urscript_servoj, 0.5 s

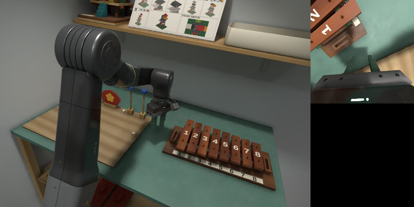R joints -2 29 80 0 71 117, 551 -42 97, 0 0 -100, -90 43 0, 37. Torso joints 264. Base. Camera -81 -255 606, 80 30 -51, 40 -91 9
servoj([-0.0326, 0.5085, 1.3947, 0.0028, 1.2420, 2.0428])
rq_move(169)
set_torso([0.264])
set_base([0.000, 0.000, 0.0000])

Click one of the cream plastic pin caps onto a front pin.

servoj([-0.2359, 0.5071, 1.4835, 0.0135, 1.1521, 1.8402])
